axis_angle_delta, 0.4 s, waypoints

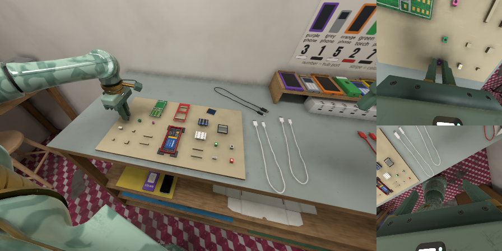R 471 -190 297, 0 0 -100, 0 -100 0, 110. L 434 467 37, 0 0 -100, -96 -28 0, 14. Base. Head 28 47. Camera 172 38 438, 60 32 -73, 47 -88 0

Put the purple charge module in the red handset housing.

right position: 0.0 0.0 0.0
left position: 0.0 0.0 -0.4; rotation: -0.05 0.15 -0.99 0.5; gripper: 0.9
base: 0.0 0.0 0.0
head: -0.1 0.0
